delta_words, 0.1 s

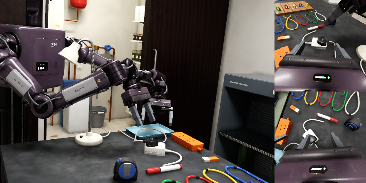R 54 292 958, 43 84 -34, -62 0 -79, 70. L 105 326 1073, -8 45 -89, -100 0 8, 102. Camera 429, 2 19 98, 100 -8 0

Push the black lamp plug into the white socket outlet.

R right 0 tipaway 0 L right 1 down 1 tipaway 0
